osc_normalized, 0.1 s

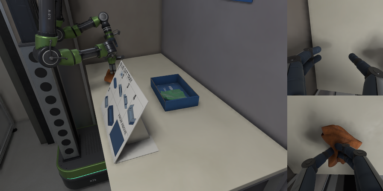R 302 -10 81, 4 24 -97, -18 -95 -24, 1, tips 0 -10 147, 12 7 147, -12 10 147. L 369 227 162, 31 18 -93, -14 -96 -23, 66, tips 0 42 146, 12 -41 146, -12 -41 147. Base. Camera 156 -1223 625, 24 81 -53, 95 -30 -4

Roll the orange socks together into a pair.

[0.005, -0.003, 0.008, 0.000, 0.000, 0.000, 1.00, 0.000, 0.000, 0.000, 0.000, 0.000, 0.000, 0.000, 0.000, 0.000, 0.000, 0.000, 0.000, 0.000, 0.000, 0.000, -0.06, 0.000, 0.000, 0.000, 0.000, 0.000, 0.000, 0.000, 0.000, 0.000, 0.000, 0.000, 0.000]
